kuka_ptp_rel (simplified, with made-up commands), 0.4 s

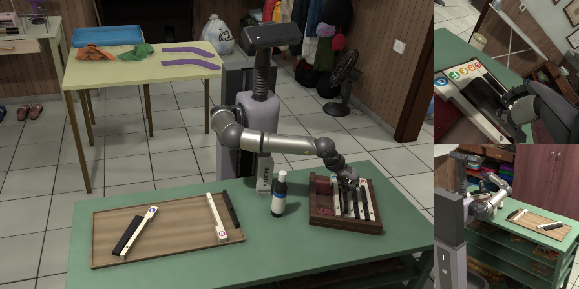R joints 108 11 84 78 -67 -53 1, 497 173 102, -9 6 -99, 41 91 2, 8, tips 12 30 104, 19 50 105, 6 50 105, -9 36 47. Torso joints 666. Base. Camera 1377 -507 945, -81 20 -55, 23 97 2

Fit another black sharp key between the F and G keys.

PTP_REL {A1 -0.19, A2 0.69, A3 -0.89, A4 1.63, A5 -0.95, A6 1.74, A7 1.34}
GRIP(0.0)
